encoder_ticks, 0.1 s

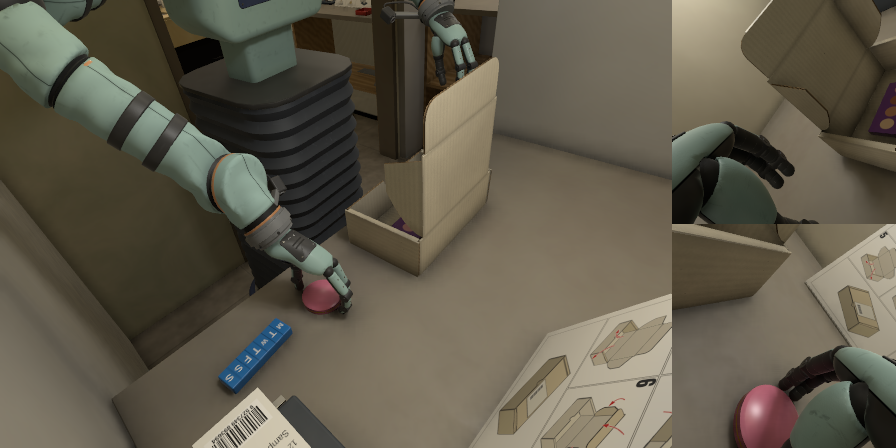R joints 69 72 -110 97 24 -23 94, 471 -346 854, 0 0 -100, 98 20 0, 66, tips 13 0 105, 18 78 106, 3 79 105. L joints 58 54 -68 129 50 -81 93, 429 81 1008, 16 -7 -99, -90 40 -17, 40, tips 13 -13 105, 18 -66 105, 3 -65 105. Torso joints 334. Base. Camera 775 -571 1286, -57 52 -63, 74 66 -12
2830,2871,800,3156,2325,1788,3122,66,13,0,105,18,78,106,3,79,105,2712,2663,1278,3514,2621,1126,3102,40,13,-13,105,18,-66,105,3,-65,105,334,0,0,2048

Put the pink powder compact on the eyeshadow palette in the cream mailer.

2830,2872,800,3157,2325,1788,3122,51,13,8,105,18,73,106,3,73,105,2712,2662,1278,3514,2621,1125,3102,40,13,-13,105,18,-66,105,3,-65,105,334,0,0,2048
